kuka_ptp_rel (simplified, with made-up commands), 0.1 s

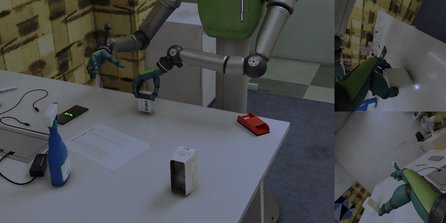R joints -7 37 15 108 87 -29 31, 549 -344 277, 53 83 -19, 85 -51 15, 96, tips 15 -12 123, 21 106 124, 4 106 125, -13 107 122, -28 104 102. L joints 45 -7 -90 89 16 -56 -4, 365 -284 80, 53 -5 -85, 9 100 -1, 56, tips 15 -10 124, 21 -81 125, 4 -81 125, -12 -76 122, -28 -78 109. Camera 2075 488 984, -82 -33 -46, -35 94 -4

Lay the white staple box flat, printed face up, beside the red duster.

L: PTP_REL {A1 0.48, A2 0.46, A3 0.42, A4 1.05, A5 0.59, A6 -0.68, A7 -0.19}
L: GRIP(41.5)
